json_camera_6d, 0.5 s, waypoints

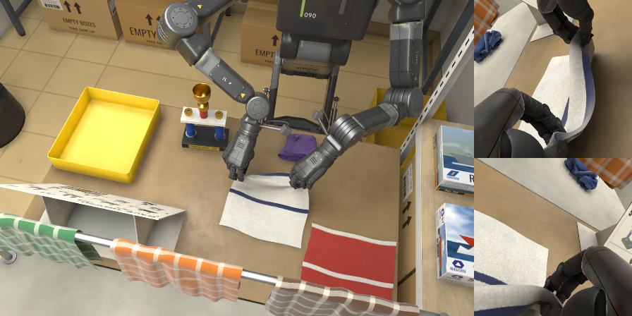R 14 49 1272, -3 59 80, -49 69 -53, 0, tips 17 41 122, 24 58 125, 5 55 124, -10 43 56, -22 42 51. L 191 72 1259, -3 58 81, 86 -40 32, 0, tips 20 -43 122, 25 -59 126, 9 -56 125, -10 -43 56, -22 -42 51. Base. Camera 1173, 1 -54 -84
{"right": {"position": [0.014, 0.049, 1.272], "rotation": [0.870, 0.412, -0.272, -0.493, 0.692, -0.528], "gripper": 0.000, "thumb": [0.017, 0.041, 0.122], "index": [0.024, 0.058, 0.125], "middle": [0.005, 0.055, 0.124], "ring": [-0.010, 0.043, 0.056], "little": [-0.022, 0.042, 0.051]}, "left": {"position": [0.191, 0.072, 1.259], "rotation": [-0.509, -0.709, 0.488, 0.860, -0.397, 0.321], "gripper": 0.000, "thumb": [0.020, -0.043, 0.122], "index": [0.025, -0.059, 0.126], "middle": [0.009, -0.056, 0.125], "ring": [-0.010, -0.043, 0.056], "little": [-0.022, -0.042, 0.051]}, "base": [0.000, 0.000, 0.000]}

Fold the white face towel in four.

{"right": {"position": [0.013, 0.050, 1.272], "rotation": [0.870, 0.412, -0.273, -0.493, 0.691, -0.528], "gripper": 0.000, "thumb": [0.019, 0.065, 0.110], "index": [0.021, 0.042, 0.118], "middle": [0.005, 0.043, 0.118], "ring": [-0.010, 0.043, 0.056], "little": [-0.021, 0.041, 0.051]}, "left": {"position": [0.190, 0.074, 1.259], "rotation": [-0.509, -0.709, 0.488, 0.860, -0.397, 0.320], "gripper": 0.000, "thumb": [0.019, -0.066, 0.110], "index": [0.021, -0.042, 0.118], "middle": [0.005, -0.042, 0.117], "ring": [-0.010, -0.042, 0.056], "little": [-0.022, -0.042, 0.051]}, "base": [0.000, 0.000, 0.000]}
